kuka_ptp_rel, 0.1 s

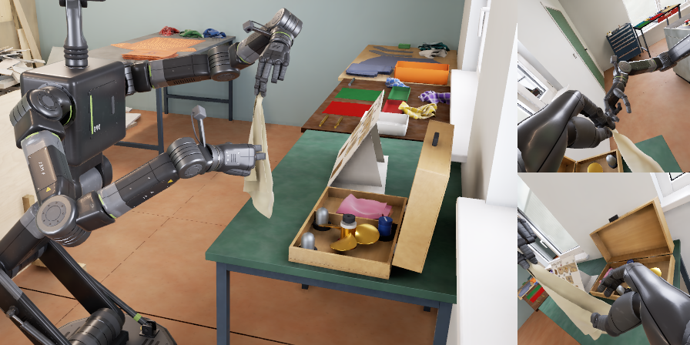R joints 47 40 -25 97 97 -54 42, 533 -109 1080, -17 94 -30, 98 17 0, 35, tips 15 22 125, 23 72 125, 6 72 125, -10 40 66, -21 39 60. L joints 101 20 -62 56 121 -85 -37, 539 26 1205, -11 -29 -95, -11 95 -27, 0, tips 15 -43 125, 26 -50 126, 8 -50 126, -10 -43 56, -22 -42 51. Torso joints 282. Base. Camera 930 -1431 1556, -24 90 -36, 96 27 2

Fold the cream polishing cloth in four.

R: GRIP(34.3)
L: PTP_REL {A1 0.22, A2 -0.57, A3 0.19, A4 -0.94, A5 -0.03, A6 -1.11, A7 -2.13}
